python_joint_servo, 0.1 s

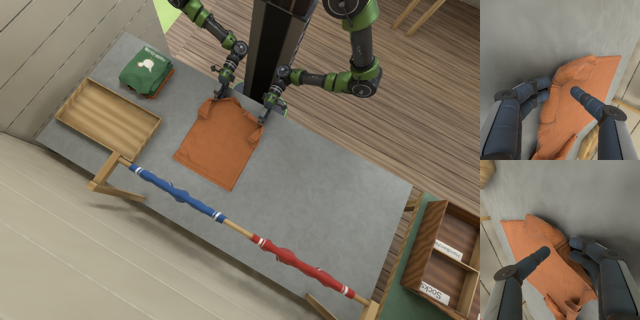R joints -87 -36 106 -82 -84 -71, 284 -100 36, 65 0 -76, -76 0 -65, 29, tips 0 -24 145, 12 23 147, -12 22 146. L joints -85 -42 108 -83 -81 -67, 285 146 36, 64 0 -76, 76 0 64, 31, tips 0 25 145, 12 -23 146, -12 -23 147. Torso joints 716. Base. Camera 781 250 1157, -23 -8 -97, -50 86 5
right.servo_j([-1.526, -0.623, 1.851, -1.426, -1.475, -1.241])
right.gripper.move(0.029)
right.move_thumb(0.000, -0.024, 0.145)
right.move_index(0.012, 0.023, 0.147)
right.move_middle(-0.012, 0.022, 0.146)
left.servo_j([-1.478, -0.732, 1.890, -1.449, -1.419, -1.174])
left.gripper.move(0.031)
left.move_thumb(0.000, 0.025, 0.145)
left.move_index(0.012, -0.023, 0.146)
left.move_middle(-0.012, -0.023, 0.147)
torso.move(0.716)
base.move(0.000, 0.000, 0.000)

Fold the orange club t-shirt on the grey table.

right.servo_j([-1.525, -0.623, 1.852, -1.425, -1.474, -1.241])
right.gripper.move(0.032)
right.move_thumb(0.000, -0.025, 0.145)
right.move_index(0.012, 0.024, 0.147)
right.move_middle(-0.012, 0.023, 0.146)
left.servo_j([-1.476, -0.732, 1.891, -1.448, -1.416, -1.175])
left.move_thumb(0.000, 0.024, 0.145)
left.move_index(0.012, -0.024, 0.147)
left.move_middle(-0.012, -0.024, 0.147)
